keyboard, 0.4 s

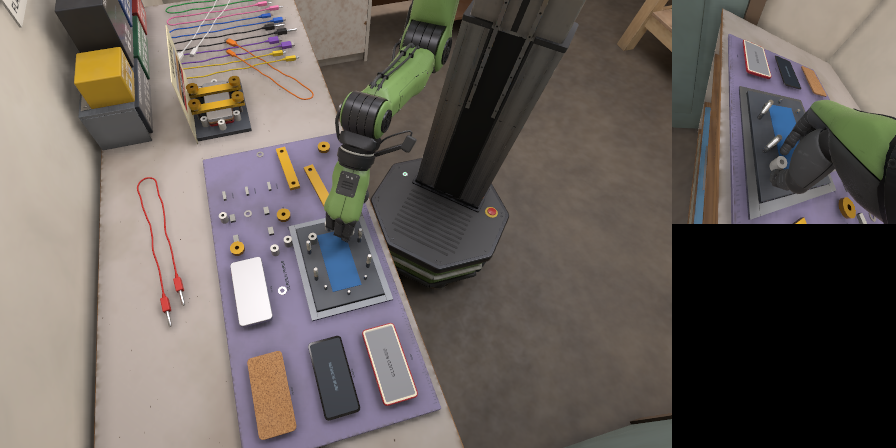R 31 685 396, 0 100 0, -33 0 -94, 13, tips 15 28 124, 15 66 125, 6 44 73, -10 41 66. Base. Camera 728, 0 86 51, 100 -1 0

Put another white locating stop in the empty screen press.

> a7 r18 s1 j1 x1 thumb 0 -1 0 middle 1 -1 0
